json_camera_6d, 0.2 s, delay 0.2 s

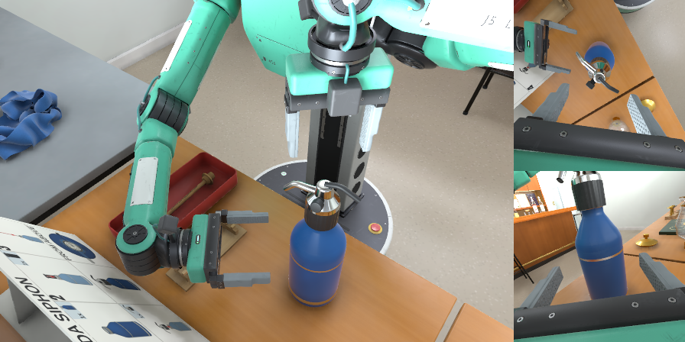R 9 128 698, 100 -3 -2, 0 72 -70, 110. L 94 -36 533, 4 70 71, 100 -9 3, 84. Camera 722, -3 -70 -71
{"right": {"position": [0.009, 0.128, 0.698], "rotation": [-0.036, -0.695, -0.718, 0.003, 0.719, -0.695], "gripper": 0.110}, "left": {"position": [0.094, -0.036, 0.533], "rotation": [-0.081, -0.705, 0.705, 0.996, -0.085, 0.029], "gripper": 0.084}}

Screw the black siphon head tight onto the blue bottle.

{"done": true}
